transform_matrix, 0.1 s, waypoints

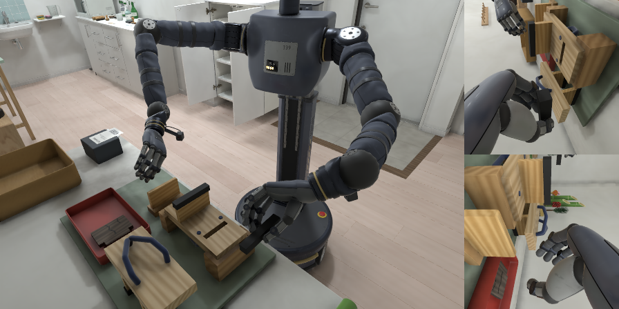R 692 -179 143, 79 -13 -60, 33 91 24, 37, tips 15 21 124, 21 73 125, 4 73 125, -13 73 121, -28 75 109. L 763 236 190, 76 -23 -60, 28 96 0, 16, tips 15 -31 125, 21 -62 125, 4 -62 125, -12 -74 122, -28 -75 109. Base. Camera 1143 417 661, -70 -44 -55, -50 86 -5
right matrix: -0.516 0.329 0.791 0.692 0.384 0.914 -0.130 -0.179 -0.766 0.237 -0.598 0.143; gripper: 0.037; thumb: 0.015 0.021 0.124; index: 0.021 0.073 0.125; middle: 0.004 0.073 0.125; ring: -0.013 0.073 0.121; little: -0.028 0.075 0.109
left matrix: -0.578 0.284 0.765 0.763 0.173 0.959 -0.226 0.236 -0.797 0.001 -0.604 0.190; gripper: 0.016; thumb: 0.015 -0.031 0.125; index: 0.021 -0.062 0.125; middle: 0.004 -0.062 0.125; ring: -0.012 -0.074 0.122; little: -0.028 -0.075 0.109
base: 0.000 0.000 0.000

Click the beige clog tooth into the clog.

right matrix: -0.537 0.307 0.786 0.644 0.247 0.948 -0.202 -0.145 -0.807 0.085 -0.585 0.142; thumb: 0.015 0.020 0.124; index: 0.022 0.073 0.125; ring: -0.013 0.074 0.121; little: -0.027 0.075 0.109
left matrix: -0.576 0.290 0.765 0.762 0.173 0.957 -0.232 0.236 -0.799 -0.001 -0.601 0.190; gripper: 0.001; thumb: 0.015 -0.035 0.124; index: 0.021 -0.059 0.125; middle: 0.004 -0.060 0.125; ring: -0.012 -0.073 0.122; little: -0.027 -0.075 0.109
base: 0.000 0.000 0.001
